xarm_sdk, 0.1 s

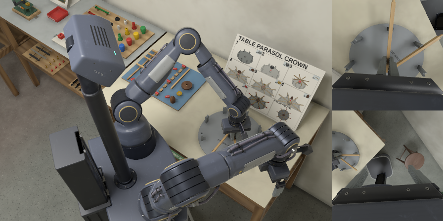R 404 -262 331, 0 0 -100, -15 -99 0, 110. L 460 47 79, 0 1 -100, -97 25 0, 7. Base. Camera 3 -648 1364, 15 59 -80, 94 -34 -8
right.set_servo_cartesian([403.7, -262.0, 331.3, -179.8, 0.1, -8.8])
right.set_gripper_position(850)
left.set_servo_cartesian([459.7, 46.7, 78.6, 179.9, 0.3, -104.4])
left.set_gripper_position(53)
base.move(0.0, 0.0, 0.0)

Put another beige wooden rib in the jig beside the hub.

left.set_servo_cartesian([458.8, 47.1, 76.0, 179.9, 0.3, -104.4])
left.set_gripper_position(0)
